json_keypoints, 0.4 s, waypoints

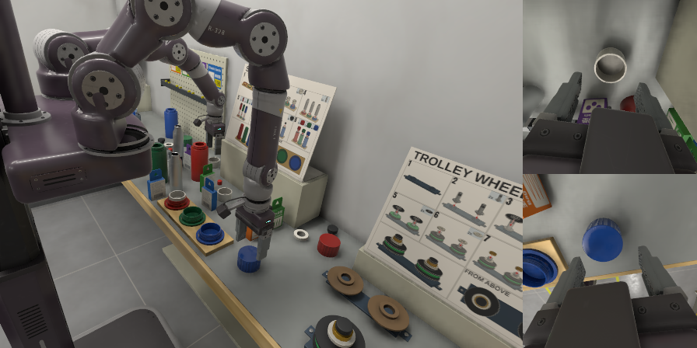R 319 -318 84, -1 0 -100, 0 -100 0, 76. L 577 261 89, -2 0 -100, -12 -99 0, 75. Base. Camera -87 -737 598, 62 63 -46, 75 -66 10
{"right": {"points": [319.4, -318.2, 203.8, 318.7, -269.6, 83.9, 318.3, -366.0, 83.6]}, "left": {"points": [579.3, 261.5, 209.1, 571.2, 214.1, 89.3, 583.0, 308.7, 89.0]}, "base": [0.0, 0.0, 0.000]}

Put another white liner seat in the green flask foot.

{"right": {"points": [319.0, -318.4, 203.7, 318.3, -269.7, 83.9, 317.9, -366.1, 83.6]}, "left": {"points": [580.3, 261.4, 157.5, 573.6, 213.9, 37.6, 585.6, 308.4, 37.4]}, "base": [0.1, 0.1, 0.000]}
